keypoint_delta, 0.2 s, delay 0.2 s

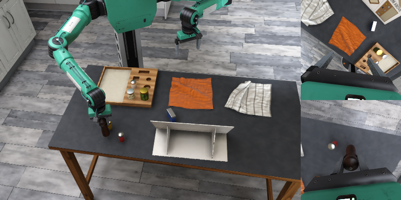R -325 1227 967, -1 100 0, -99 -1 -17, 40. L 141 1009 1281, 0 100 0, -94 0 -33, 110. Base. Camera 1363, -4 74 67, 100 6 0

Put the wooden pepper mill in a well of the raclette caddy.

R503431567489499500509499503 L500500501501500499501500499 B500500500
